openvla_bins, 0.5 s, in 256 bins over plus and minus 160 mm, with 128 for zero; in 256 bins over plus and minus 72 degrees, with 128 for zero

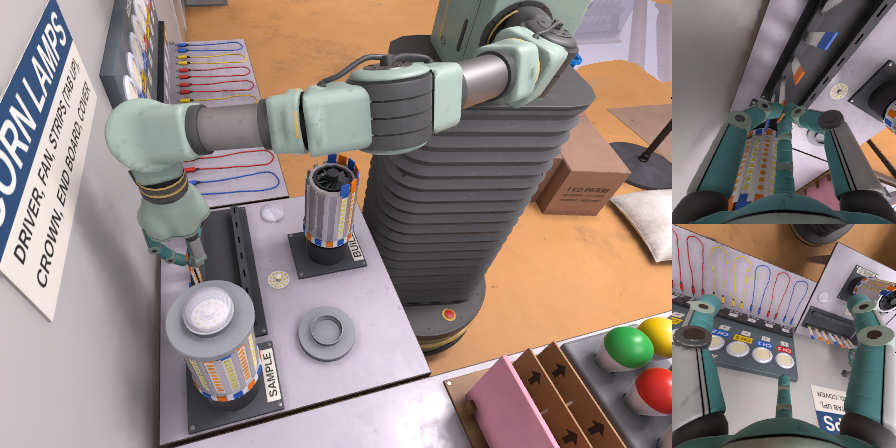R -160 -493 702, -7 66 75, 9 75 -65, 142, tips 0 -82 147, 71 41 147, -71 41 147. L -235 53 630, -7 66 75, 25 -72 65, 0, tips 0 8 146, 8 -5 147, -6 -2 146. Base. Camera 1449, 7 -66 -75

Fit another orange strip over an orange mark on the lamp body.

128 128 128 128 128 128 255 128 128 128 128 128 128 128 128 128 184 51 115 131 88 85 9 128 128 128 128 128 128 129 129 127 128 128 128
